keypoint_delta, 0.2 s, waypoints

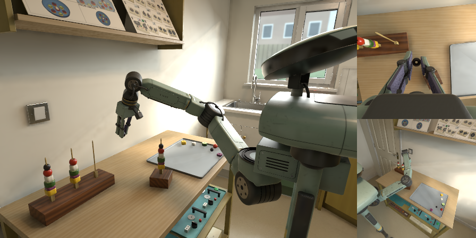R -249 314 916, -28 93 22, 60 0 80, 20. Base. Camera 574, 0 27 96, 100 -1 0

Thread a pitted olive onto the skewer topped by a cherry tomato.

R458490468500500504493500498
